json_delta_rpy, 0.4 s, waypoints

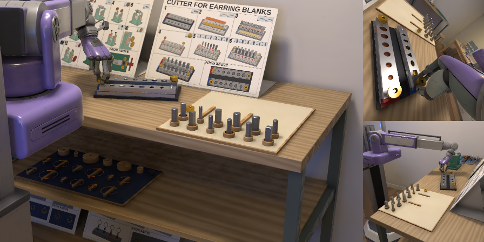R 625 180 58, -4 2 -100, -43 -90 0, 20, tips 14 29 122, 24 64 123, 5 64 123, -7 29 64, -17 31 56. Base. Camera -864 -854 626, 83 42 -37, 45 -89 1

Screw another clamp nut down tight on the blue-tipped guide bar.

{"arm": {"position": {"x": 0.2, "y": -0.6, "z": -1.9}, "rotation": {"roll": 0.0, "pitch": 0.2, "yaw": 29.0}, "grip": 0.27, "thumb": {"thumb_x": -0.1, "thumb_y": -3.0, "thumb_z": -1.1}, "index": {"index_x": -0.7, "index_y": 3.9, "index_z": -0.9}, "middle": {"middle_x": 0.2, "middle_y": 4.0, "middle_z": -0.9}, "ring": {"ring_x": -1.3, "ring_y": 0.0, "ring_z": -0.2}, "little": {"little_x": 0.9, "little_y": 0.0, "little_z": 0.1}}, "base": {"forward": 0.2, "left": 0.2, "turn_left": 0.0}}
